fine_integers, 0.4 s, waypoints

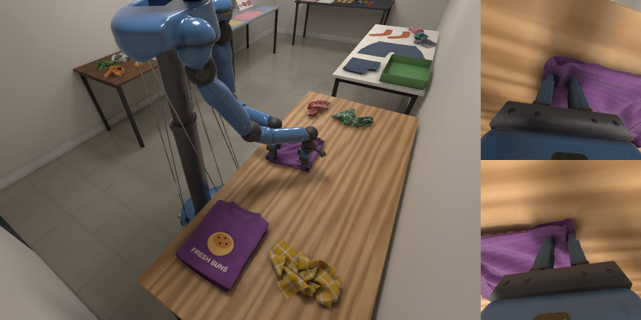R 541 -44 821, 0 1 -100, -40 -92 -1, 29. L 367 24 821, 1 0 -100, 40 91 0, 29. Base. Camera 321 -1054 1798, -10 72 -68, 99 10 -4
54068,-4392,82142,-30699,6382,-45,2933,36697,2400,82098,6459,30645,-14,2944,0,0,0

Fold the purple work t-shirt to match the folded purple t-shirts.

54159,-4446,82114,-30699,6384,-43,2230,36822,2426,82081,6477,30730,-43,2244,-3,14,-1
